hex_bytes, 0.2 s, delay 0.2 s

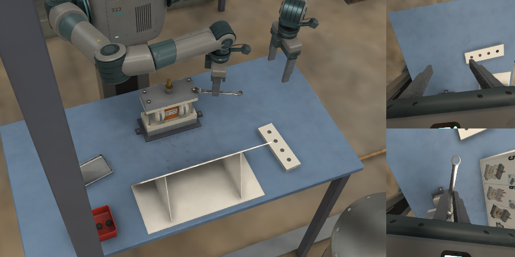R 125 1342 1149, 0 100 0, -5 0 -100, 13. L 344 1301 1224, 0 100 0, 36 0 -93, 98. Base. Camera 2420, 3 81 59, 100 -3 0

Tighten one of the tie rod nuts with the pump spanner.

800800800800800800FFF8008008008008008003C7800800800
